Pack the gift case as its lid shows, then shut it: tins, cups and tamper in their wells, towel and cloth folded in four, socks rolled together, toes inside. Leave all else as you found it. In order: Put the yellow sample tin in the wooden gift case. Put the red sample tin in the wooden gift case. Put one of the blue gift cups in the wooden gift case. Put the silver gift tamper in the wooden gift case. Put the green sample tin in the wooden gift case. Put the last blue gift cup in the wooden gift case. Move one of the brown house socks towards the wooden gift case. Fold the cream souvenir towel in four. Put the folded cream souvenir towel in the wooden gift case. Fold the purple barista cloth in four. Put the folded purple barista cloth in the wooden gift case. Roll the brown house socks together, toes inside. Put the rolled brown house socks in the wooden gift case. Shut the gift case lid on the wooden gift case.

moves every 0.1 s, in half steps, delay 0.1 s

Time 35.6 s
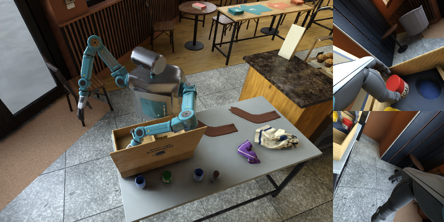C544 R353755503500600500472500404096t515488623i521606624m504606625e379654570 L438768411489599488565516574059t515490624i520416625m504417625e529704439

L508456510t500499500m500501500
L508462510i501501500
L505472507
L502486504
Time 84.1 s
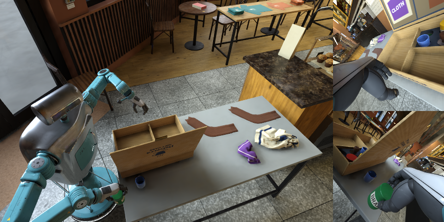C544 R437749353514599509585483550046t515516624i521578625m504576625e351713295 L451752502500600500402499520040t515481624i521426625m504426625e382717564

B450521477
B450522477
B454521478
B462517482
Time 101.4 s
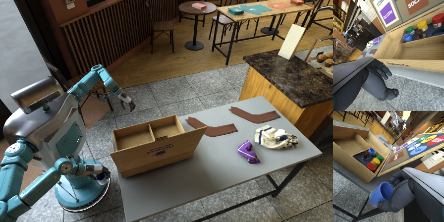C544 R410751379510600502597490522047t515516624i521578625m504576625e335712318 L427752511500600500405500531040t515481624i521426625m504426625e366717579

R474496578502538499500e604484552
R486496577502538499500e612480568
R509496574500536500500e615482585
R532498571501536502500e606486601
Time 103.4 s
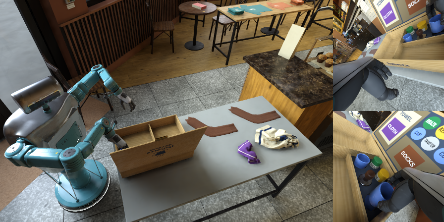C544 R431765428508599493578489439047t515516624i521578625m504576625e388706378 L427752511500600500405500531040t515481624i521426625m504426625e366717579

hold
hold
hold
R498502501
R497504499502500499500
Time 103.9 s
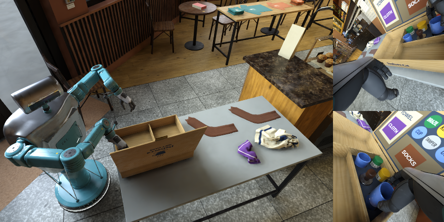C544 R431766428508599494578489439047t515516624i521578625m504576625e388706378 L427752511500600500405500531040t515481624i521426625m504426625e366717579

R496508500503500501500
R496512500
R498516501
R500520500
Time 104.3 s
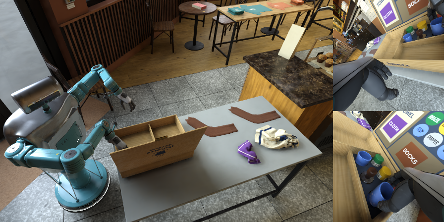C544 R431768428508600495578490439047t515516624i521578625m504576625e388708377 L427752511500600500405500531040t515481624i521426625m504426625e366717579

R500522500
R500522500
R500516500
R500512500
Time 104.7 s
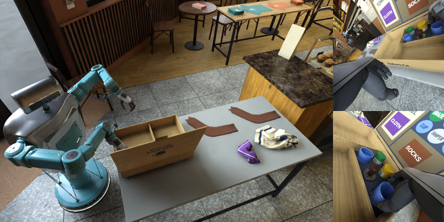C544 R431773428508600495578490439047t515516624i521578625m504576625e388710378 L427752511500600500405500531040t515481624i521426625m504426625e366717579

hold
hold
hold
Rt500508499i500494499m500498499
R498500501t501500500i500499500m500499500
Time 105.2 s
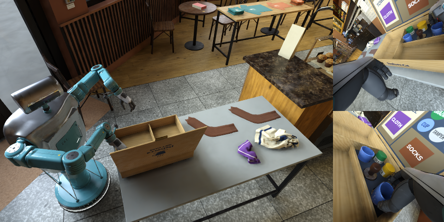C544 R431774428508600495578490439047t515516624i521578625m504576625e388711378 L427752511500600500405500531040t515481624i521426625m504426625e366717579

Rt500499500i500501500m500501500
Rt500499500i500502500m500502500
Rt500499500i500503500m500503500
Rt500498500i500503500m500503500
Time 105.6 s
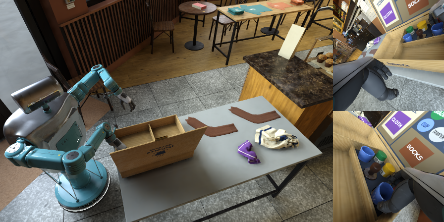C544 R430774428508600495578490439051t515513624i522581625m504578625e388712378 L427752511500600500405500531040t515481624i521426625m504426625e366717579

Rt500497500m500503500
Rt500498500i500501500
Rm500502500
Ri500499500
R498500501
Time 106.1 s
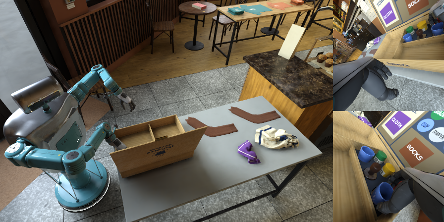C544 R430774428508600495578490439056t515511624i522583625m504581625e388711378 L427752511500600500405500531040t515481624i521426625m504426625e366717579

hold
hold
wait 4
R500492500
R500484500e500484500
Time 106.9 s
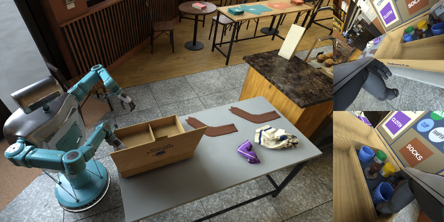C544 R430774428508600495578490439056t515511624i522582625m504582625e388712378 L427752511500600500405500531040t515481624i521426625m504426625e366717579

R500472500e498478496
R500460500e498478494
R499450503500496500500e496470495
R495446509501492502500
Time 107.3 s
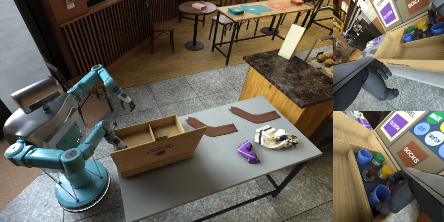C544 R430768428508600495579490439056t515511624i522582625m504582625e388708377 L427752511500600500405500531040t515481624i521426625m504426625e366717579

R491440515502486504500
R489440520502480506500
R490452517502482506500
R492468512502488504500
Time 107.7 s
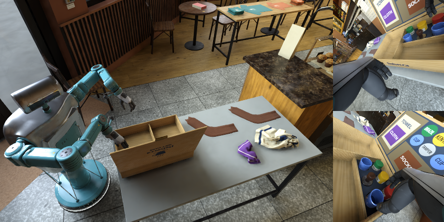C544 R428756431506600497584493447056t515511624i522582625m504582625e387701376 L427752511500600500405500531040t515481624i521426625m504426625e366717579

R496486506
hold
hold
hold
B499506494
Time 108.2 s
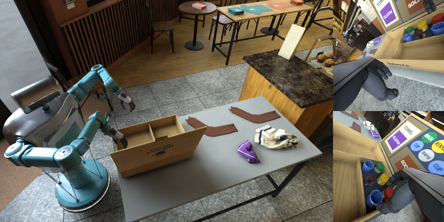C544 R427752433505600498587495452056t515511624i522582625m504582625e386699375 L427752511500600500405500531040t515481624i521426625m504426625e366717579

B496516485
B493527474
B491537464
B490546455
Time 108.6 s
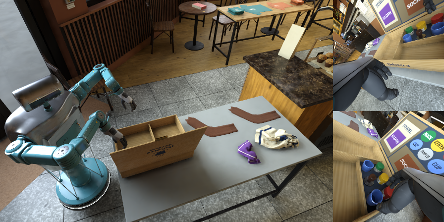C544 R426752434505600498585495448056t515511624i522582625m504582625e383699378 L430752512500600500406500535040t515481624i521426625m504426625e371717583

B489553448
B487558443
B486561440
B487563438
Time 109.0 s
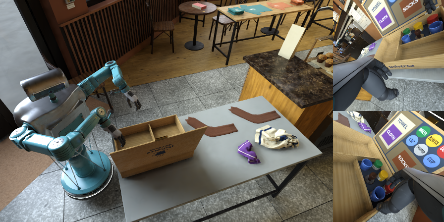C544 R424752439504600497576495435056t515511624i522582625m504582625e372699391 L439752515500600500413500549040t515481624i521426625m504426625e393717595

B487562439
B487559442
B488554447
B490548453
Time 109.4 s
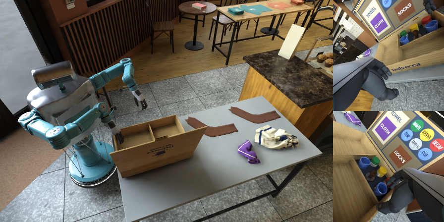C544 R422752445504600496562495422056t515511624i522582625m504582625e362699407 L451752517500600500424500564040t515481624i521426625m504426625e420717604

B491540461
B493530470
B495519481
B498508491
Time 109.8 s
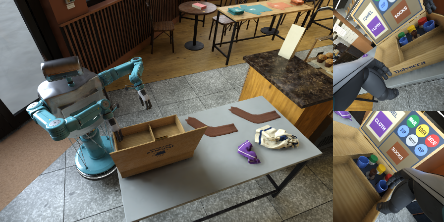C544 R421752450503600495552495415056t515511624i522582625m504582625e357699419 L459752517500600500432500574040t515481624i521426625m504426625e439717607

B500505496
B502511493
B503521487
B505531480
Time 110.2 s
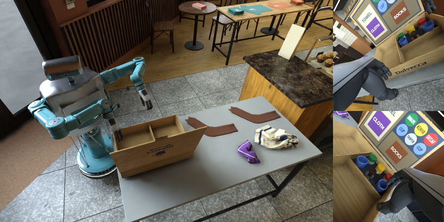C544 R421752450503600496550495413056t515511624i522582625m504582625e357699422 L461751516500600500434500575040t515481624i521426625m504426625e444717607

R503500501 B507540475
B508548470
B509554466
B510559462
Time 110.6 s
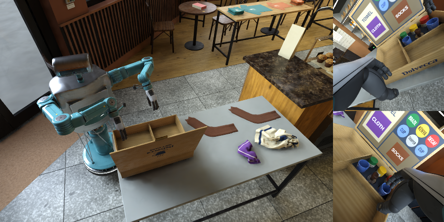C544 R430752452503600495543495410056t515511624i522582625m504582625e363699429 L474752516500600500440500580040t515481624i521426625m504426625e464717608

B511563460
B512565458
B512565458
B512564458
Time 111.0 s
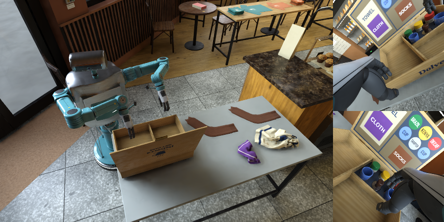C544 R443752456502600495532495405056t515511624i522582625m504582625e374699440 L495752513500600500450500587040t515481624i521426625m504426625e496717605

B511562460
B510559462
B509554465
B509548469
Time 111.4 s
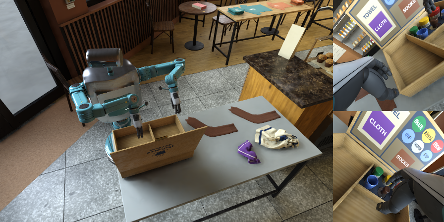C544 R457752457501600495520495402056t515511624i522582625m504582625e386699450 L516752507500600500461500592040t515481624i521426625m504426625e528717599

B507541474
B505533479
B504524485
B502514491
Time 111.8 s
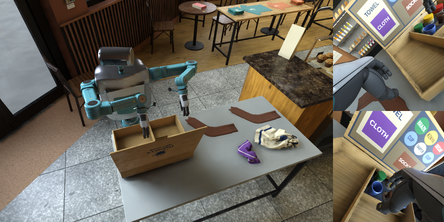C544 R466752456501600495512495401056t515511624i522582625m504582625e395699456 L529752502500600500469500595040t515481624i521426625m504426625e549717592

B501505496
B500503499
B500508501
B500516501
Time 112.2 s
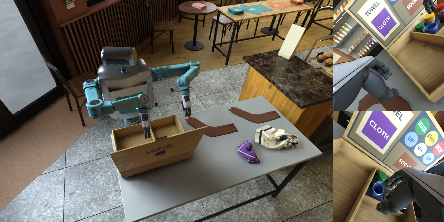C544 R468752456501600495510495401056t515511624i522582625m504582625e397699457 L532752500500600500471500596040t515481624i521426625m504426625e553717590

B500522500
B500528500
B501533500
B501539500
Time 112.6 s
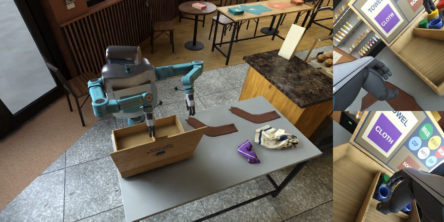C544 R477752459501600495510495401056t515511624i522582625m504582625e406699460 L540752504500600500471500596040t515481624i521426625m504426625e562717593

B501544500
B500548500
B500552500
B501556500
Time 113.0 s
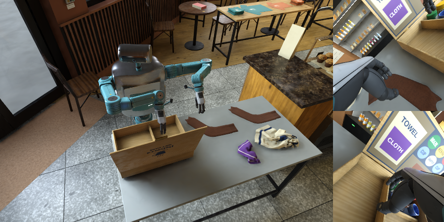C544 R495752465501600495510495401056t515511624i522582625m504582625e424699466 L559752509500600500471500596040t515481624i521426625m504426625e580717599

B501560500
B501563500
B501565501
B501567501
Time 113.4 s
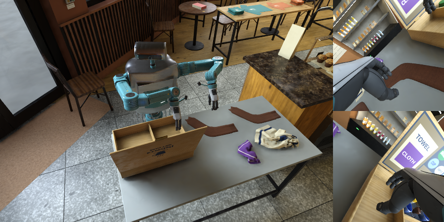C544 R520752473501600495510495401056t515511624i522582625m504582625e449699474 L584752518500600500471500596040t515481624i521426625m504426625e605717608

B501569500
B501571500
B501572500
B501572500
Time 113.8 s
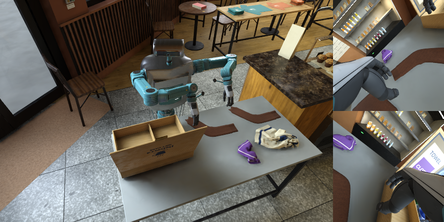C544 R550752483501600495510495401056t515511624i522582625m504582625e479699484 L613752527500600500471500596040t515481624i521426625m504426625e634717617

B501571500
B501570501
B500569501
B500568500
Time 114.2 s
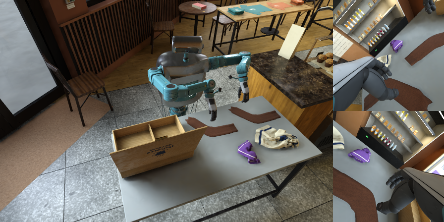C544 R580752493501600495510495401056t515511624i522582625m504582625e509699494 L644752538500600500471500596040t515481624i521426625m504426625e665717627

B501566500
B501562500
B501559500
B501555500
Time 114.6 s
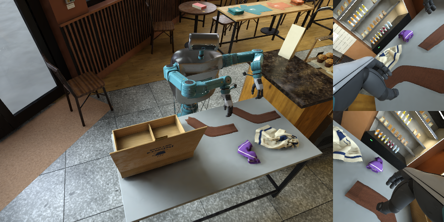C544 R605752501501600495510495401056t515511624i522582625m504582625e537699503 L669752546500600500470500596040t515481624i521426625m504426625e692717637

B501551501
B500547501
B500542500
B501537500
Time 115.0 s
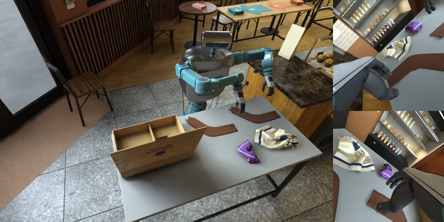C544 R631752510501600495510495401056t515511624i522582625m504582625e560699510 L694752554500600500470500595040t515481624i521426625m504426625e715717644

B501532500
B500526500
B500520500
B500514500
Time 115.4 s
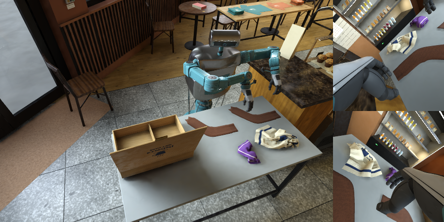C544 R645752514501600495510495401056t515511624i522582625m504582625e573699515 L708752559500600500470500596040t515481624i521426625m504426625e728717649

B500508500
hold
hold
hold
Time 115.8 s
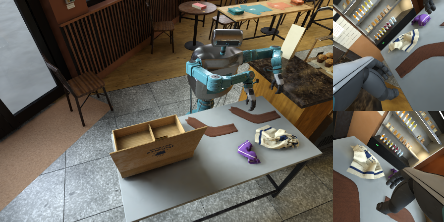C544 R648752516501600495510495401056t515511624i522582625m504582625e577699516 L712752560500600500470500595040t515481624i521426625m504426625e732717650

hold
hold
hold
R499506507500494500500t500501500i500499500m501499500 L501506493t500501500i500498500m500499500
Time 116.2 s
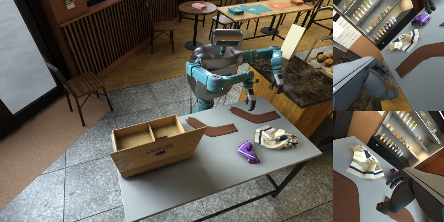C544 R648752516501600495510495401056t515511624i522582625m504582625e577699516 L712752560500600500470500595040t515481624i521426625m504426625e732717650

R495512515500486500500t500505500i500495500m501495500 L502514484m500498500
R492522527503476501500 L501522471
R489530537503468501500t500505500i500496500m500496500 L504528462500498500500t500501500
R488534539503464501500m499500500 L504534457
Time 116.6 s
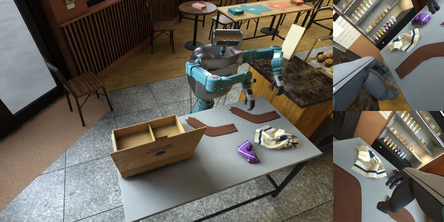C544 R647754519501600495520495402049t515514624i522578625m504578625e575700515 L712754557500600500470500595043t515482624i522424625m504424625e733715647

R488534539503464501500t500507499i499495499m500498500 L503534455500498500500
R488534539503464501500t500501500i500499500m500500501 L503534455
R487534542503464501500t500506499i500496500m500497500e482512492 L504534457498498501500
R489532541503464501500t500498500i500502500m500500501e482510492 L504534457497498499500
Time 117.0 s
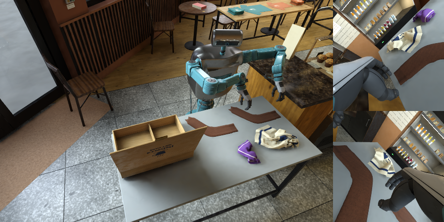C544 R645762528501600497546497411041t516519624i521574625m504577625e571704513 L713762548500600501469499595043t515482624i522424625m504424625e736711637

R489532541503464501500i500502500m500500499e482514492 L504532457499498498500
R488534539503464501500m500501500e482518494 L504532457500498500500
R488536539503464501500e485518495 L504534457
R490538534503472501500 L504538464
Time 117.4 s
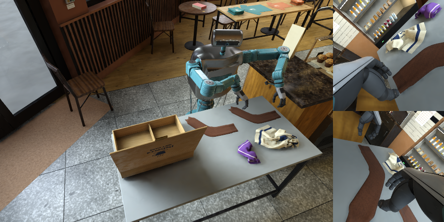C544 R642768536501600498565498424042t515518624i521576625m504576625e567707512 L713768539500600501468500595043t515482624i522424625m504424625e737708627

R492544527503482501500 L506544472
R493548520501490502500 L504548479
R495548515 L505548485e498506475
R499538507 L503538492499498498500e499506483
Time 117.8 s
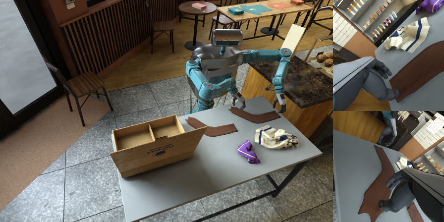C544 R640778543500600500579500438044t515518624i521576625m504577625e567713511 L714778532500600500468500595043t515482624i522424625m504424625e737709619

R499528503 L501528497e499506487
R498522501 L500522500e500506496
R500518500 L502516499e500500494
R501514502 L500514500e500502496
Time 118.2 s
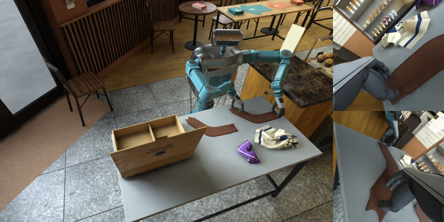C544 R640785544500600500579500438044t515518624i521576625m504577625e568717512 L715785531501600500467500594043t515482624i522424625m504424625e736710616

R500510500 L500510500
hold
L500500500
hold
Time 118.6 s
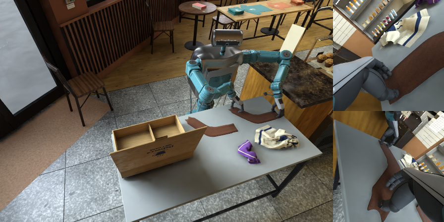C544 R640787544500600500579500438044t515518624i521576625m504576625e568719512 L715787531501600500467500594043t515482624i522424625m504424625e736711615

hold
R500504500 L500504500
R500506500 L500506500
R500506500
Li500499500m501499500
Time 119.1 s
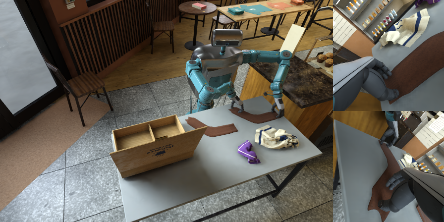C544 R640787544500600500579500438043t515518624i521576625m504576625e568719512 L715787530501600500467500594043t515483624i521425625m504424625e736711615

hold
Rt499500501 Li499499500
Rt500502500i500498500m500498500 Lt500497500i499502500m500502500
R500504500t500505500i500496500m500495500 Lt500495500i500504500m500504500
R500502500t500505500 L500502500m500504500
Ri500496500m500496500 Lt500496500i500504500m500504500
Rt500504500i500496500m500496500 Lt500496500i500504500m500504500
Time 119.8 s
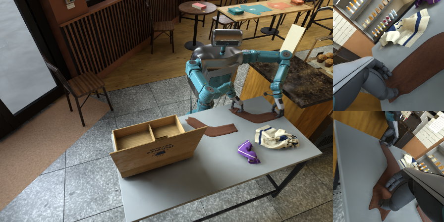C544 R640787544500600500579500438036t515521624i521573625m504572625e568719512 L715787530501600500467500594036t515479624i521428625m504428625e736711615

Rt500504500i500496500m500496500 Lt500496500i500504500m500504500
Rt500504500i500496500m500496500 Lt500496500i500504500m500504500
Rt500504500i500496500m500496500 Lt500496500i500504500m500504500
Rt500505500i500496500m500496500 Lt500496500i500504500m500504500
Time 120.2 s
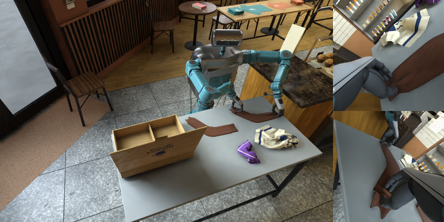C544 R640787544500600500579500438029t515524624i521569625m504569625e568719512 L715787530501600500467500594029t515476624i521432625m504432625e736711615

Rt500505500i500496500m500496500 Lt500496500i500504500m500504500
Rt500505500i500496500m500495500 Lt500495500i500504500m500504500
Rt500505500i500496500m500495500 Lt500495500i500504500m500504500
Rt500505500i500496500m500495500 Lt500495500i500504500m500504500
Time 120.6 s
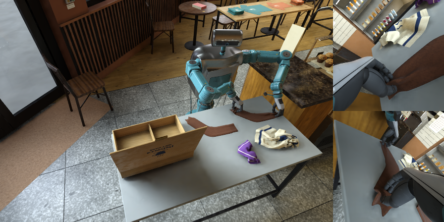C544 R640787544500600500579500438018t515530625i521564625m504563625e568719512 L715787530501600500467500594019t515471624i521437625m504437625e736711615

Rt500505500i500496500m500495500 Lt500495500i500504500m500504500
Rt500505500i500496500m500495500 Lt500495500i500504500m500504500
Rt500505500i500496500m500495500 Lt500495500i500504500m500504500
Rt500506500i500495500m500495500 Lt500495500i500505500m500504500
